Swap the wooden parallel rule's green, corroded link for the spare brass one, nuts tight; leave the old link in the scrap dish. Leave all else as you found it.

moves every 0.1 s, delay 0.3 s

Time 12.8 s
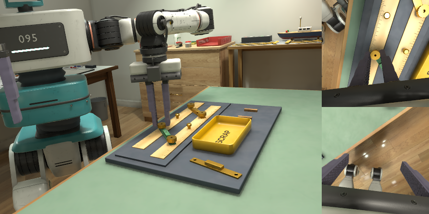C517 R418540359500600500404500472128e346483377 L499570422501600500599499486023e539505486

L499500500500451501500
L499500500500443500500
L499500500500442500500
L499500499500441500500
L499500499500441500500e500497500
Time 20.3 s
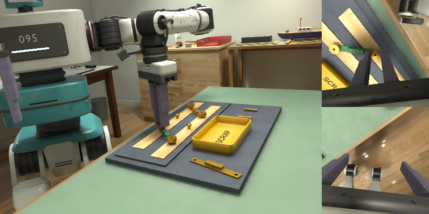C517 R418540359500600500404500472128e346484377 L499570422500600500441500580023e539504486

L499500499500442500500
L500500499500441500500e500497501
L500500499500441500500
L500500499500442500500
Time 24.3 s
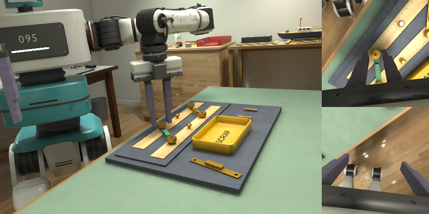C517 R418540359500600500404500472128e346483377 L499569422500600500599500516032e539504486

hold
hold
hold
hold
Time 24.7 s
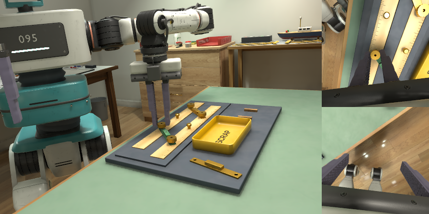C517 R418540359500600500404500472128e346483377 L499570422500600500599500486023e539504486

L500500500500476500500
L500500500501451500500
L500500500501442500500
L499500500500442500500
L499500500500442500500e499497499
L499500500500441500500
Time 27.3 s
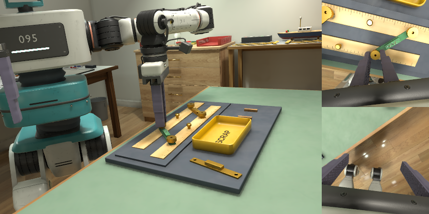C517 R418540359500600500404500472128e346483377 L499570422499600500492500400023e539503486

hold
L500499501500504500500
L500498501500525500500
L500497500500547500500
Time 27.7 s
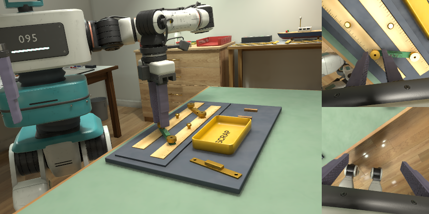C517 R418540359500600500404500472128e346483377 L499570422500600500544500410033e539503486

L500498500500556500500
L500500500500558500500
L500500500500559500500e500497501
L500500500500559500500
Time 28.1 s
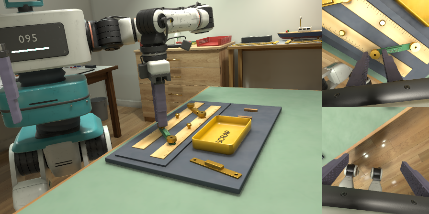C517 R418540359500600500404500472128e346483377 L499569422500600500509500400032e539503486

L500500500500558500500
L500500500500558500500
L500500500500558500500
L500500500500558500500
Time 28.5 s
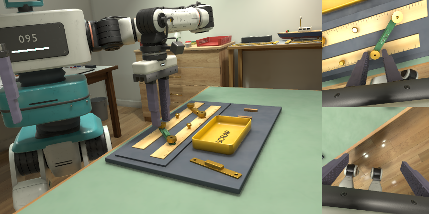C517 R418540359500600500404500472128e346483377 L499569422500600500429500430032e538503486

L500500500500558500500
L500500500500559500500e500497501
L500500500500559500500
L500500500500558500500
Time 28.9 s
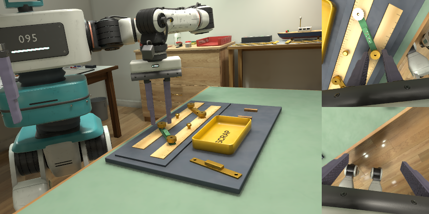C517 R418540359500600500404500472128e346483377 L499569422500600500401500510032e539504486

L500500500500558500500
L500500500499558500500
L500500500499558500500
L500500500500559500500
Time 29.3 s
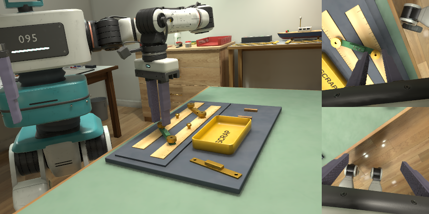C517 R418540359500600500404500472128e346483377 L499569422500600501445500583032e539503486

L500500500500559500500e499497499
L500500500500558500500
L500500500500558500500
L500501500500558500500
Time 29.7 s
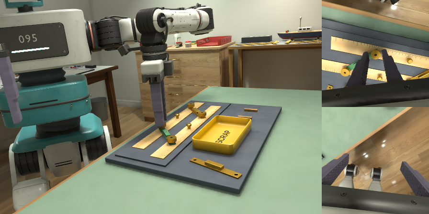C517 R418540359500600500404500472128e346483377 L499569422500600500530500596032e539504486

L500502500500558500500
L500503500500554500468
L500502500500534501500
L500501500500512501500
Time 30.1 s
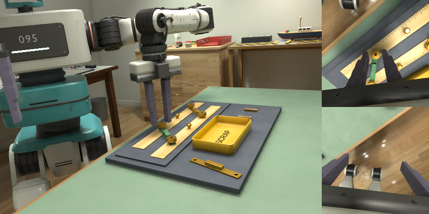C517 R418540359500600500404500472128e346484377 L499569422500600500592500538032e539504486

L500500500500502500500
L500500500
hold
hold
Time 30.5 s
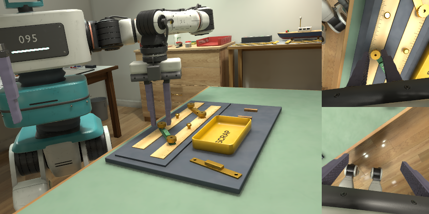C517 R418540359500600500404500472128e346484377 L499570422500600500599500487023e539505486

hold
L500500500500475500500e500496502
L500500500500451500500
L500500500500442499500
L500500500500442499500
L500500500500442500500
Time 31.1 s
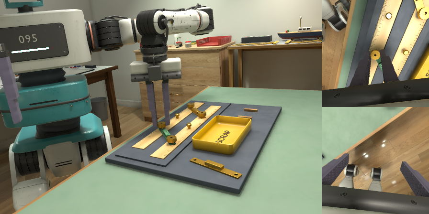C517 R418540359500600500404500472128e346483377 L499570422500600500600500501023e539504486

L500500500500441500500
L499500500500441500500e499497499
L499500500500442500500
L499500500500442500500
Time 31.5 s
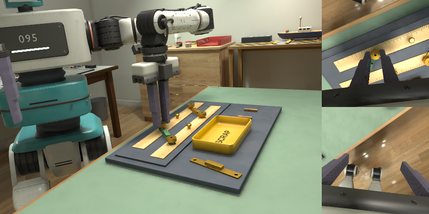C517 R418540359500600500404500472128e346483377 L499570422500600500563500577023e539504486

L499500500500441500500
L499500500500441500500
L499500499500442500500
L499500499500442500500e500498499
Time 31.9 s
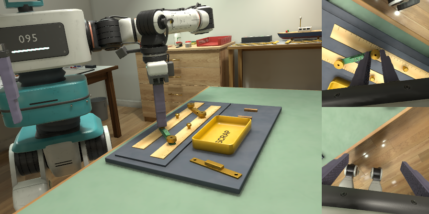C517 R418540359500600500404500472128e346483377 L499570422500600500480500598023e539504486

L499500499500441501500
L499500499500441501500
L499500499500442500500
L499500499500442500500e500498500
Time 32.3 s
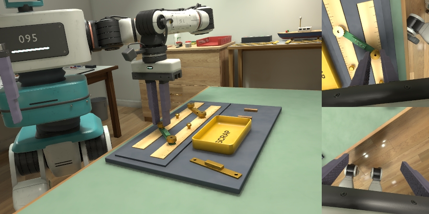C517 R418540359500600500404500472128e346483377 L499570422501600500412500547023e539504486

L499500499499441500500
L500500499499441500500
L500500499500442500500
L500500499500442500500
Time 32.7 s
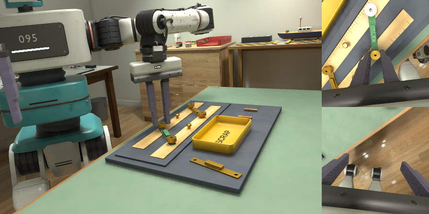C517 R418540359500600500404500472128e346483377 L499570422500600500408500461023e539504486

L500500499500442500500e500497501
L500500499499441500500
L500499499499445500500
L500498500500466500500
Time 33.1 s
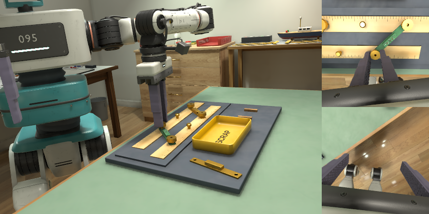C517 R418540359500600500404500472128e346483377 L499570422500600501472501404023e539504485

L500496500500488500500
hold
L500499500
hold
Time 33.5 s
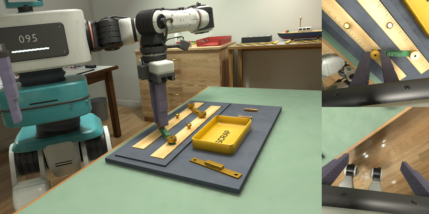C517 R418540359500600500404500472128e346484377 L499569422500600500543500410023e539503486

hold
L500496500
L501491500500504500500
L504491502500521500500
L508495505500538500500
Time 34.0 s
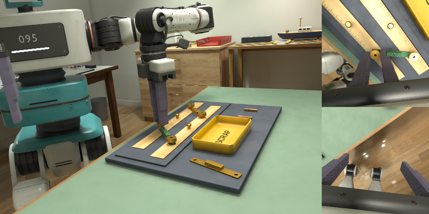C517 R418540359500600500404500472128e346483377 L499568422500600500545500410023e539503486

L512497507500546500500
L515498509500548500500
L517500510500548500500
L517502510501548500500
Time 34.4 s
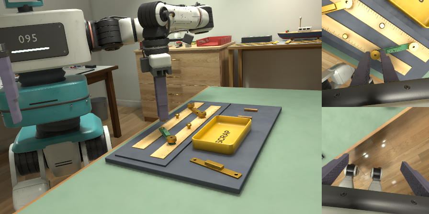C517 R418540359500600500404500472128e346483377 L501565423500600500507500400023e539503488

L517503510501549499500
L516505509500549499500
L513506508500548500500
L510507506500548500500
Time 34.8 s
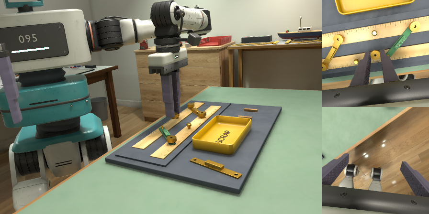C517 R418540359500600500404500472128e346483377 L509565427499600500439500421023e538506495

L506508502500548500500
L501510500500544500500
L500510500500527500500
L500507501499510500510
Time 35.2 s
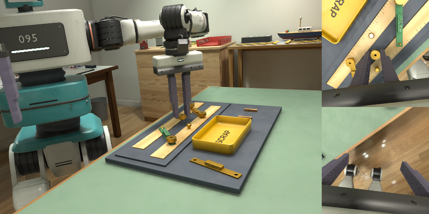C517 R418540359500600500404500472128e346484377 L514568430500600500402500482023e537507501

L500503500499501500509
hold
hold
hold
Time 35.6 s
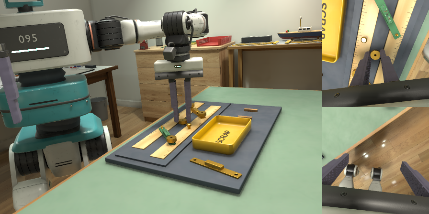C517 R418540359500600500404500472128e346483377 L514572430500600500401500516023e537508502

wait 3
L500491500
L500483500501504500503
L499485495501524500500
L497490488500546500500
